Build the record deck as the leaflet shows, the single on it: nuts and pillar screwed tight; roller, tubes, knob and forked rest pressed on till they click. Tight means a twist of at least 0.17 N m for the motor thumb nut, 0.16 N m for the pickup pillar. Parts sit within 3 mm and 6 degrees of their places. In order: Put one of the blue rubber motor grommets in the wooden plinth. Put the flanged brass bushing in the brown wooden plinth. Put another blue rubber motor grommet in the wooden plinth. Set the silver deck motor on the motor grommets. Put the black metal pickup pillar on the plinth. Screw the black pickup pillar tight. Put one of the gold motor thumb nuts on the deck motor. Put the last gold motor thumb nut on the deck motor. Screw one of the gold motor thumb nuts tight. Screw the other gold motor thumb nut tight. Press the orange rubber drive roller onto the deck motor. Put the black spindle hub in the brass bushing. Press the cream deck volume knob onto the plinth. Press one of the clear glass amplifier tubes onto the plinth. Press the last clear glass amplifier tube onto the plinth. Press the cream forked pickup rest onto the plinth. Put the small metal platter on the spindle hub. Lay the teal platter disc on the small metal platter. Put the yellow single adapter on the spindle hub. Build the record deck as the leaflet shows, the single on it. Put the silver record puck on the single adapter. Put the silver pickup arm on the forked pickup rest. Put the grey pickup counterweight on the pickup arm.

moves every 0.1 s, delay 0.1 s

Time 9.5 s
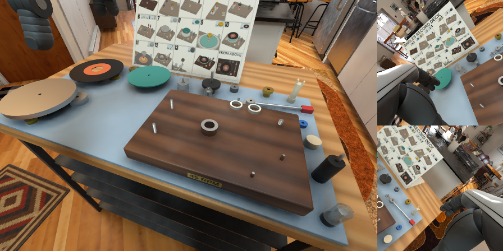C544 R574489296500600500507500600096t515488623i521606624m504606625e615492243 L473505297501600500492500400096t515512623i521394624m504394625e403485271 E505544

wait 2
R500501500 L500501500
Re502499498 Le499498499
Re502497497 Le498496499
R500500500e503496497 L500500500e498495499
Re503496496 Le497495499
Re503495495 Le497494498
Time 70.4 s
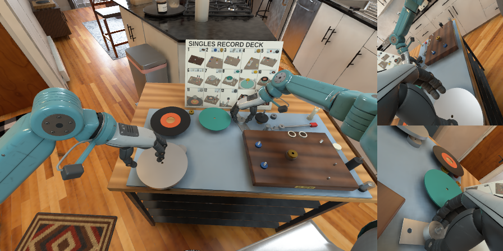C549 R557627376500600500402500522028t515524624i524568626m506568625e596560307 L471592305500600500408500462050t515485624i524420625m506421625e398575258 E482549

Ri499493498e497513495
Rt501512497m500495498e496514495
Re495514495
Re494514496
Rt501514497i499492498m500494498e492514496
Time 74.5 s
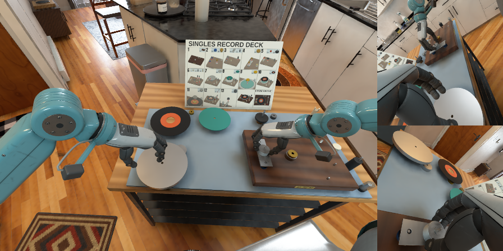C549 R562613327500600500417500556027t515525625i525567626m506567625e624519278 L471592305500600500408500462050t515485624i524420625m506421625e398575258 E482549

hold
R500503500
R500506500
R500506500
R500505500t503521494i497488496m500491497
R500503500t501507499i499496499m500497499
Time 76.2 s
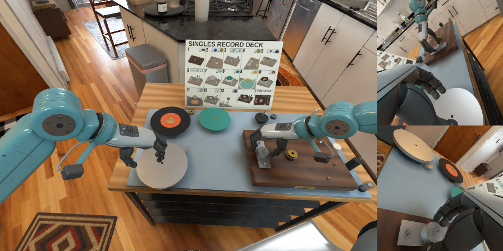C549 R562613327500600500417500556044t515518625i524576626m506577626e624521278 L471592305500600500408500462050t515485624i524420625m506421625e398575258 E482549

R500468500
R500469500
R499473500
R499483499
hold
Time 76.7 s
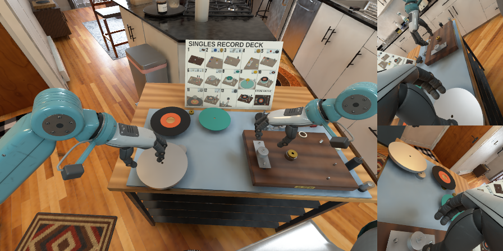C549 R562598327500600501417500556048t515516625i524578626m506579626e623508273 L471592305500600500408500462050t515485624i524420625m506421625e398575258 E482549

hold
hold
hold
B500495493
B499484478
B498472462
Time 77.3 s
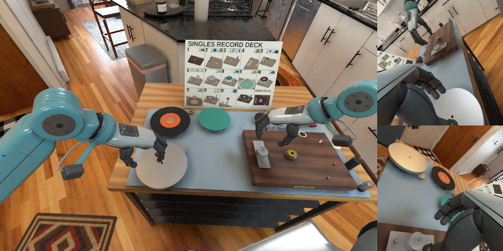C549 R562597327500600500417500556048t515516625i524578626m506579626e626508272 L471593305500600500408500462050t515485624i524420625m506421625e401575259 E482549

B496461448
B495455439
R501500500 B495452436
B495454438
B496459444
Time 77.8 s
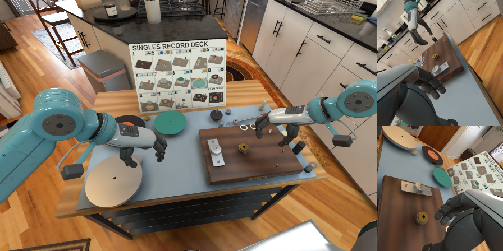C549 R562598327500600500417500556048t515516625i524578626m506579626e627508270 L471592305500600500408500462050t515485624i524420625m506421625e402575261 E482549

B497468455
B498479471
B499491488
hold
hold
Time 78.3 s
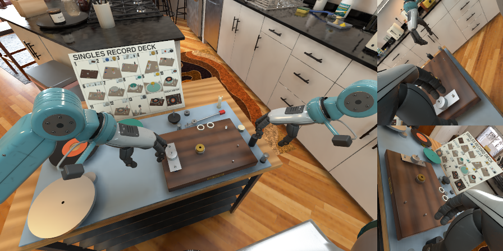C549 R562598327499600500417499556048t515516625i524578626m506579626e622508273 L471592305499600500408499462050t515485624i524420625m506421625e398575257 E482549

hold
hold
hold
hold
R500501507500494500500t500504500i500497500m500497500 L489500497500497500500
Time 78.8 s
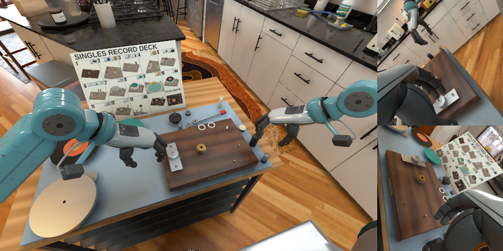C549 R562598327500600500417500556048t515516625i524578626m506579626e623508273 L471592305500600500408500462050t515485624i524420625m506421625e398575258 E482549

R501502515500488500500t500505499i500498499m500498499 L477500493500493500500
R500502519500484500500t501513498i500494499m500494498 L465500489500489500500
R499503521500482500500t500502500i500499500m500499500 L456500487500486500500
R500506522500481500500t500507499i500496500m500496500 L452500486500485500500
R501510523500481500500t500495501i500500501m500499501 L454500486500486500500
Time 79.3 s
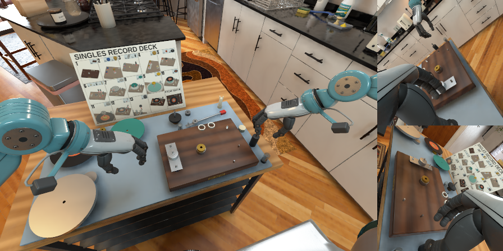C549 R562599336500600500406500533036t515524624i524574625m506575625e627533277 L454592300500600500416500445050t515485624i524420625m506421625e385573241 E482549

R501515521500482499500 L463500488500488500500
R501520519500484499500i500501500m500501500 L472501491499491500500
R500522513500488499500t500498500 L484501495499495500500
R499520507499493499500
R500512503 L500500500
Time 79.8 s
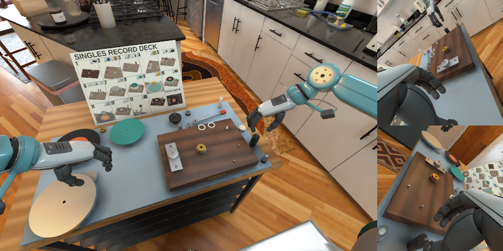C549 R563608345500600500400500505039t515520625i524574625m506574625e618558285 L439592295500600500426500432050t515485624i524420625m506421625e378570229 E482549

hold
hold
hold
R500506500501500500500
R500512500
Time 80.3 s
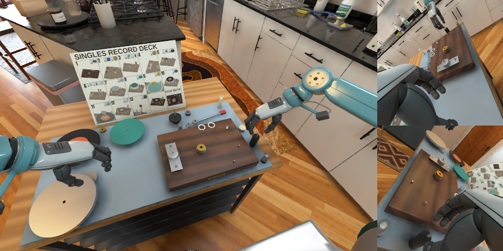C549 R563611346500600500400500504039t515520624i524574625m506574625e618559285 L439592295500600500426500432050t515485624i524420625m506421625e378570229 E482549

R500517500
R500519500t500503500i500497500m500497500
R500517500t500509500i500492500m500492500
R500511500t500509500i500491500m500491500
R500505500t500506499i500498500m500498500
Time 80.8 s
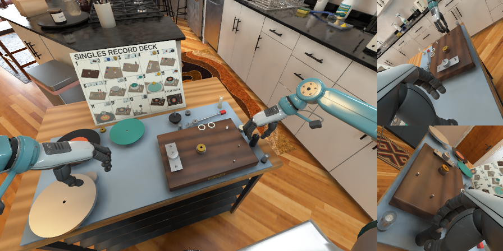C549 R563619346500600500400500504025t515527625i524567625m506567625e616563284 L439592295500600500426500432050t515485624i524420625m506421625e378570229 E482549

Rt500501500i500498500m500499500
hold
Rt500507498i500495499m500495499
Rt501515496i499492498m500492498
Rt502519494i499491497m500491496
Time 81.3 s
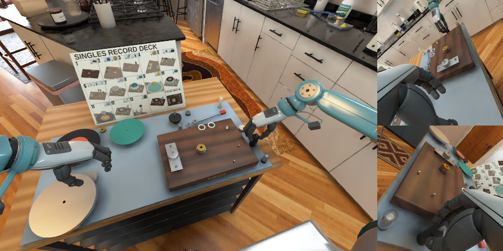C549 R563620346500600500400500504020t515530624i524564625m507565625e616563284 L439592295500600500426500432050t515485624i524420625m506421625e378570229 E482549

R500499500t501517495
R500492500t501517495i499491498m499491497
R499483501
R494474503500496500500
R489469506500491500500i498491497
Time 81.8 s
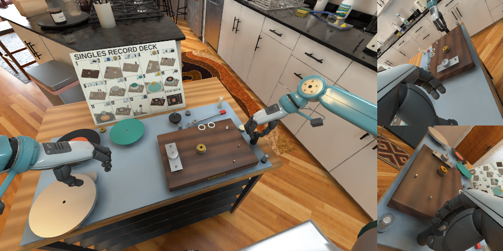C549 R561613346500600500400500502018t515530624i524563625m506564625e616561286 L439592295500600500426500432050t515485624i524420625m506421625e378570229 E482549

R483472509500486500500
R479478511500483500500
R477484512500482500500
R476489512500482500500
R476493512499481500500
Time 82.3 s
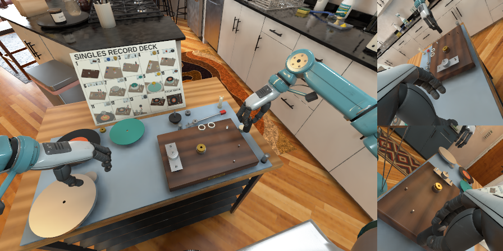C549 R551602352500600501404500472018t515530624i524563625m506564625e603564299 L439592295500600500426500432050t515485624i524420625m506421625e378570229 E482549

R477496512500481500500
R477499512500482500500
R478502511500483499500
R482505509500486499500
R488507506500490500500
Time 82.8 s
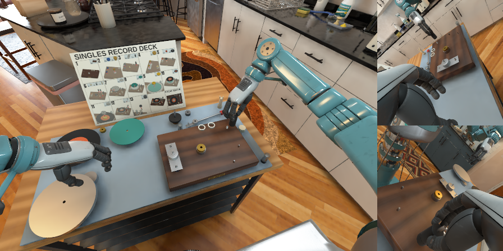C549 R539603358500600500418500443018t515530624i524563625m506564625e585563312 L439592295500600500426500432050t515485624i524420625m506421625e378570229 E482549

R494505503500495500500
hold
R500500500501500500500
R500500500
hold
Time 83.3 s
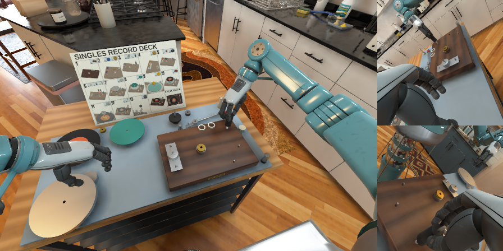C549 R538604359500600500421500439018t515530624i524563625m506564625e582563313 L439592295500600500426500432050t515485624i524420625m506421625e378570229 E482549

hold
hold
R500503501499500501500
R501506501498500502500
R501506501
R501505500
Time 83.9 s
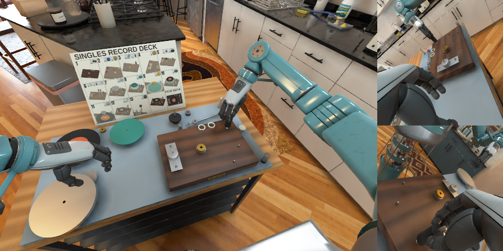C549 R538606359498600498421498439018t515530624i524563625m506564625e581564313 L439592295500600500426500432050t515485624i524420625m506421625e378570229 E482549

R500504500
R500505500
hold
hold
hold
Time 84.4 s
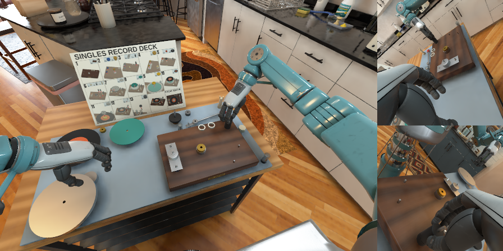C549 R538608359498600499421498439018t515530624i524563625m506564625e581564313 L439592295500600500426500432050t515485624i524420625m506421625e378570229 E482549

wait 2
R500502500
R500504500500501500500
R500503500500506500500
R500501500500512500500
R500501500500516500500t503518494m500491496
R500501500500518500500
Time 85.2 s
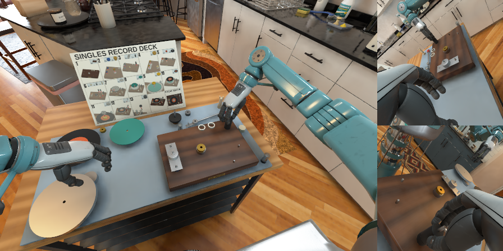C549 R538609359498600499414498449018t515530624i524563625m506564625e585566310 L439592295500600500426500432050t515485624i524420625m506421625e378570229 E482549

R500501500500519500500
R500501500500520500500e519504488
R500501500500520500500
R500501500500519500500
R500501500500519500500
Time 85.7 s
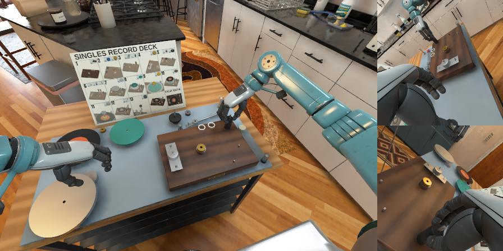C549 R538608359498600499402498482018t515530624i524563625m506563625e594569304 L439592295500600500426500432050t515485624i524420625m506421625e378570229 E482549

R500501499500519500500
R500501500500517501500
R500501500500514501500t502514496i499494498m500494498
R499501500500510500500t501505499i500498499m500498499
R500501500500506500500t500499500i500501500m500501500
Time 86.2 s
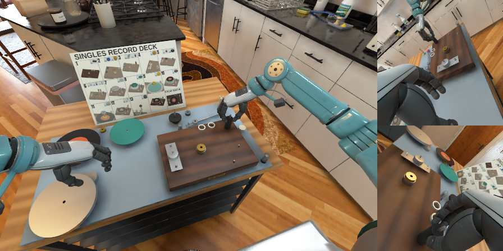C549 R538608359498600500401498512019t515530624i524563625m506564625e600570299 L439592295500600500426500432050t515485624i524420625m506421625e378570229 E482549

Rt500499500i500501500m500501500
R500501500t500499500i500502500m500502500
Rt500498500i500503500m500502500
Rt500496500i500504500m500504500
Rm500503500
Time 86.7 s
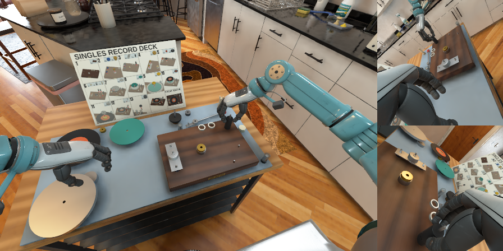C549 R538609359498600500401498516025t515527624i524566625m506567625e600570298 L439592295500600500426500432050t515485624i524420625m506421625e378570229 E482549

Rt500503500i500498500m500497500
R499499500500500498500t500505500i500496500
R498498501500500497500t500505500m500496500
Rt500502500m500499500
R499499500500503500500t501507498i499499499m500498499
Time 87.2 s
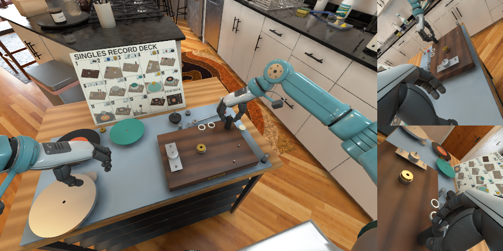C549 R537608359500600500401500516022t515527625i524564625m506565625e599569299 L439592295500600500426500432050t515485624i524420625m506421625e378570229 E482549

R500499500500519500500t501515496i499495499m500495498
R500499500500537500500t502520494i499493498m500492497
R499499500501547500500e513506482
R499500500501551500500t502519494i499492498m499491497
R499499500500554500500i499492498e493518492
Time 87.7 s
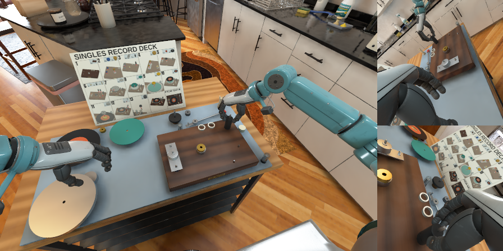C549 R537609359501600500424501565019t515530624i524563625m507563624e605572292 L439592295500600500426500432050t515485624i524420625m506421625e378570229 E482549

R499499501500555500500t503519494
R499499501501556500500
R499499501501556500500e463521512
R499499501500556499500
R499499501500554499500t504518494m500493497
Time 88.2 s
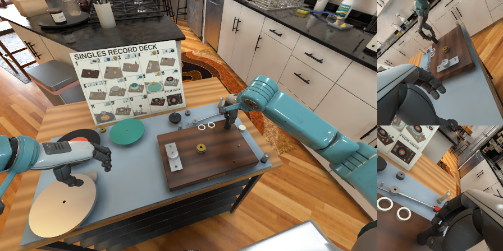C549 R537609359499600500515500599018t514530624i524563625m506563625e589583295 L439592295500600500426500432050t515485624i524420625m506421625e378570229 E482549

R499499500500541499500t504518495i499494498
R496497500500524499500t504517495e490482522
R498498500500517499500e511458531
R500499501499516500500t504515496e510457528
R501499501499516500500e503463523
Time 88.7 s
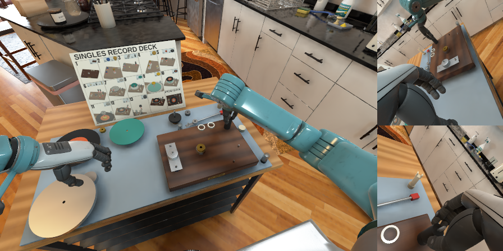C549 R537609359500600501567500574018t514531624i524563625m506564625e583574306 L439592295500600500426500432050t515485624i524420625m506421625e377570229 E482549

R501499501499515500500t504512496i498494498m500493497e499467520
R501499501499512500500t502505499i499498499m500497499e497476514
Rt500500499i500501500m500501500
R501498500499487499500t500499500e511490499
R501499500499467499500t500499500i500502500m500502500
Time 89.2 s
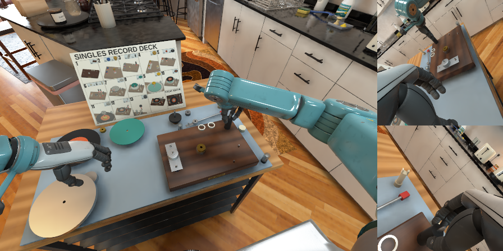C549 R537609359499600500579500562021t514529624i524564625m506565625e585563312 L439592295500600500426500432050t515485624i524420625m506421625e378570229 E482549

R501500500499453500500t500499500i500503500m500502500
R501501500499447500500t500497500i500504500m500504500
R501500500500445500500t500497500m500503500e544479478
R501501499500445500500t500497500
R501500499499447501500
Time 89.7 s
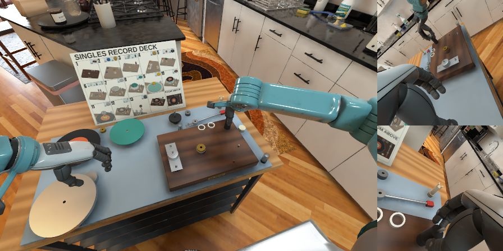C549 R537608359501600500500500600029t514525624i524568625m506569625e605554302 L439593295500600500426500432050t515485624i524420625m506421625e378570229 E482549

R501500500499451501500t501499500i500501500e520482486
R502500501499454501500
R502500501500458501500
R501500501500460501500m501501500
R501500501500460500500
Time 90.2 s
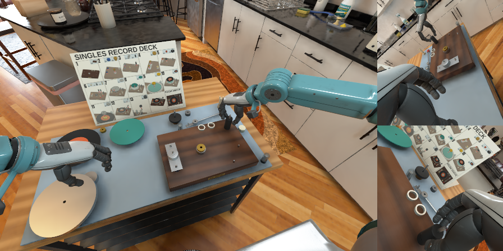C549 R537609359501600500425501566031t515524624i524569625m506569625e610549299 L439593295500600500426500432050t515485624i524420625m506421625e378570229 E482549

R500500501500460500500
R499500500500458501500
R499499500499453501500
R500499500499448500500t500502500m500498500
R499500500500448500500t500505500i500497500m500495500e457502529
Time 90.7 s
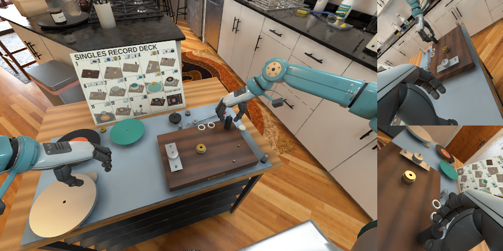C549 R537609359500600500400500491031t515524624i524569625m507570625e598553308 L439593295500600500426500432050t515485624i524420625m506421625e378570229 E482549

R499500500500453500500
R500499500500470500500t500504500i500497500m500495500
R500499500500490499500t500499500i500497501m500496500
R501500500500514498500i500497501
R501501500500535499500t500502500i500501500m500499500
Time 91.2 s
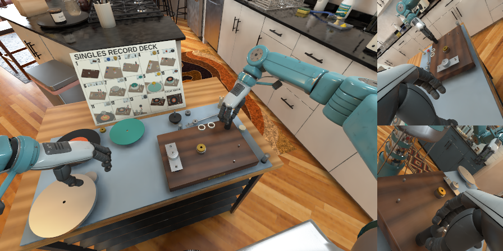C549 R537608359499600500418500443023t515526625i524565626m507563625e589552314 L439592295500600500426500432050t515485624i524420625m506421625e378570229 E482549

R501501500501548499500t501509498i499498499m499497499
R501500500501553499500t501516496i499495498m499494497e543492473
R500500500500551500500t502520494i499492498m499490496
R500500499500546501500
R500500499501543501500i499492497m500490496
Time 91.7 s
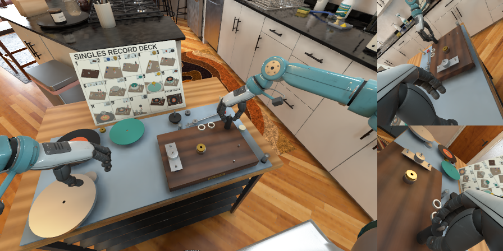C549 R538608359502600500403502525018t515530624i524564625m506563625e608549302 L439592295500600500426500432050t515485624i524420625m506421625e378570229 E482549

R500500499501541501500
R499500499500540501500
R499500499500541500500
R499499500501543500500
R499499500501546500500
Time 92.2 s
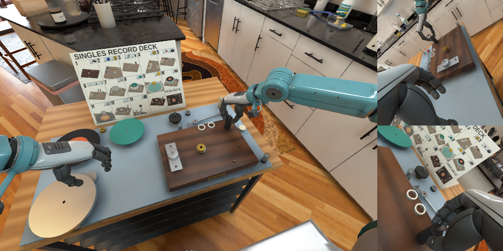C549 R538609359501600499448501585018t514530624i524564624m506563625e610549299 L439592295500600500426500432050t515485624i524420625m506421625e378570229 E482549

R499499500501551500500
R499499501501554500500
R499499501501555499500e461517524
R499499501501555499500
R499499501501552499500
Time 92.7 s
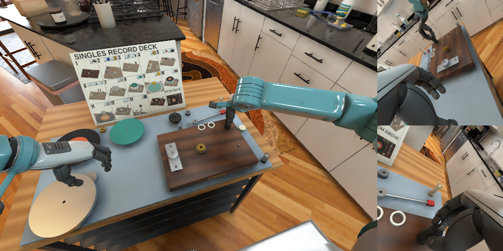C549 R537609359499600499539501592018t514530624i524563624m506563625e594558309 L439592295500600500426500432050t515485624i524420625m506421625e378570229 E482549

R499499501500544499500e462509516
R499498501500526499500
hold
hold
hold
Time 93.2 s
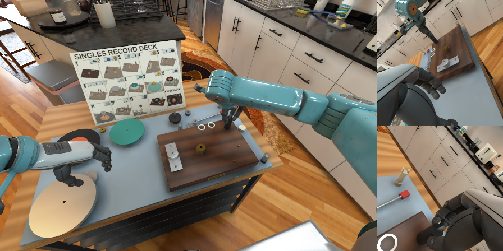C549 R537609359499600500579501561018t514530624i524563624m506563625e584561313 L439592295500600500426500432050t515485624i524420625m506421625e378570229 E482549

R500499501500501499500t503513496i499495499m500493497e499496502
R500498501500499499500t501504499i500498500m500498499e501492503
R500498501500483500500t500499500i500501500m500501500e515487498
R500499501500463500500t500499500i500501500m500501500
R500500500500451500500t500499500i500502500m500502500
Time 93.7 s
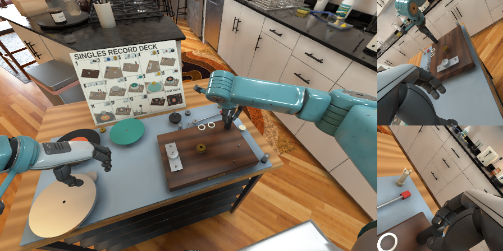C549 R537609359500600500568500573022t514528624i524564625m506564625e590557312 L439592295500600500426500432050t515485624i524420625m506421625e378570229 E482549

R501500500500447500500t500498500i500503500m500502500
R501500500499445500500t499497500i500503500m500504500
R501500500499445500500t499497500i500501500m500503500
R500500499500448501500t500498500m500503500
R501501499499451501500i500501500
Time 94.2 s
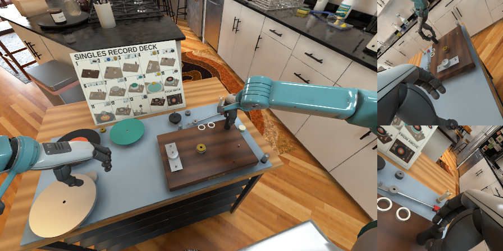C549 R537609359501600499477501597029t514524624i524567625m506568625e608550301 L439593295500600500426500432050t515485624i524420625m506421625e378570229 E482549

R501500500499455501500i500502501
R501499502500459501500t501500500
R501500502500461501500
R500500501500461501500i500501500
R500500500500460501500
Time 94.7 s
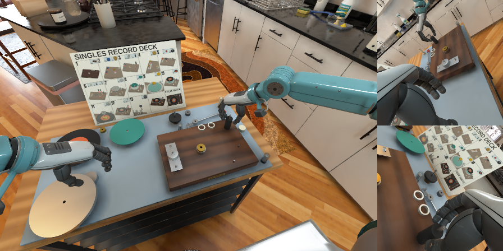C549 R538609359501600500415501552031t515524624i524569626m506570625e609548300 L439593295500600500426500432050t515485624i524420625m506421625e378570229 E482549

R499500500500458500500e482506515
R499500500500453500500
R499499500500448500500t500503500i500496500m500497500
R499499500499448500500t500505500i500494500m500495500e457504526
R499499500499454500500i500494500m500495500
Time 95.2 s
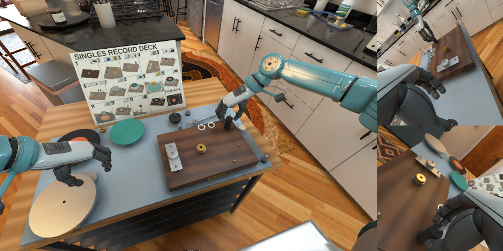C549 R537609359500600500405500470028t515526624i524568626m506568625e594551311 L439592295500600500426500432050t515485624i524420625m506421625e378570229 E482549

R500500500500471500500t500504500i500495500m500495500
R500501499500492499500t500502499i499498499m500499499
R501501499500517499500t501510497i499496498m500497498
R501501500500537499500t501517495i499493497m500494497e535497482
R501500500500548499500t502519494i499492497m499493497
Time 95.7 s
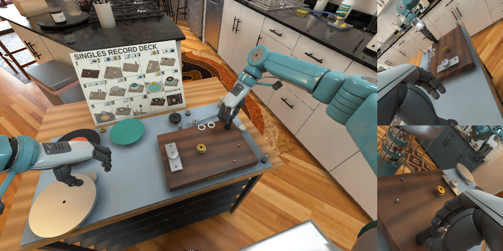C549 R537609359500600500411500455020t514529624i524563625m506563624e594551311 L439592295500600500426500432050t515485624i524420625m506421625e378570229 E482549

R500500500500553500500t503518495i498491498m499492497
R500500500501550500500
R500500500501544500500
R500501500500541500500
R500501500500540501500
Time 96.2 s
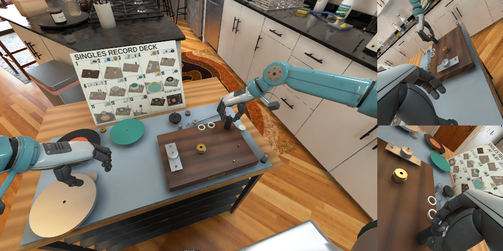C549 R537609359501600500408501540018t514530624i524563625m506563624e609547301 L439593295500600500426500432050t515485624i524420625m506421625e378570229 E482549

R500500500500538501500
R500501500500539500500
R500501500500542500500
R500500500501545500500
R500500501501549500500t503516495i499491497
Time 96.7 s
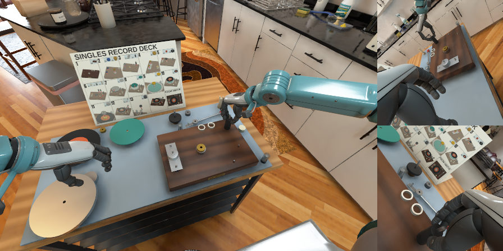C549 R537609359500600499460501592018t514530624i524563625m506563624e609549300 L439593295500600500426500432050t515485624i524420625m506421625e378570229 E482549

R500500501500553500500e470514522
R500500501500555499500
R500500501500555499500
R500500500500553499500
R500499500500547499500t503513496i499494498m500495498e459511517
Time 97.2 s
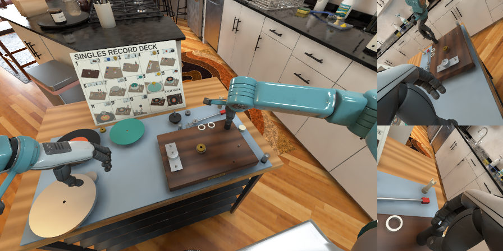C549 R537609359499600500553501585018t514529624i524562625m506562624e591558311 L439592295500600500426500432050t515485624i524420625m506421625e378570229 E482549

R500499500500531499500t501505499i499498499m500498499
Rt500499500i500501500m500501500e489496507
R500500500499487499500t500499500i500501500m500501500e509487501
R500500501499465499500t500498500i500502500m500502500
R500500500499452500500t500498500i500502500m500502500
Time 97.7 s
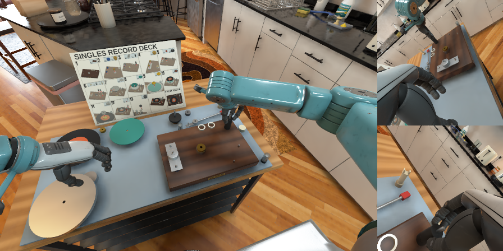C549 R537609359500600500569500572022t514527624i524564625m506564625e589555312 L439592295500600500426500432050t515485624i524420625m506421625e378570229 E482549

R501501499499447500500t500497500i500504500m500504500
R501500499499445500500m500503500 L500500500
R500500500499444501500i500503500
R500500500499447501500t501499500m500502500
R501501500500451501500
